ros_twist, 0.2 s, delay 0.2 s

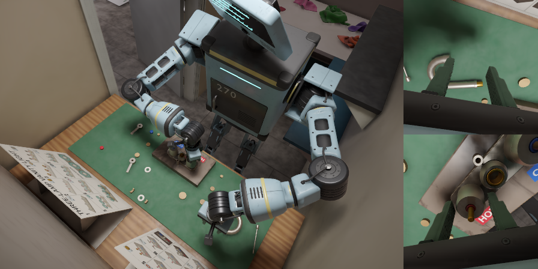R 325 -54 92, 0 0 -100, -59 -81 0, 51. L 522 186 143, 0 0 -100, 4 -100 0, 50. Base. Camera 785 244 1058, -51 -29 -81, -57 82 7

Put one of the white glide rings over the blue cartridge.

right_twist: {linear: {x: 0.015, y: -0.020, z: 0.062}, angular: {x: 0.00, y: 0.00, z: 0.00}}
right_gripper: {position: 0.051}
left_twist: {linear: {x: 0.000, y: 0.000, z: 0.000}, angular: {x: 0.00, y: 0.00, z: 0.00}}
left_gripper: {position: 0.050}
cmd_vel: {linear: {x: 0.000, y: 0.000}, angular: {z: 0.00}}
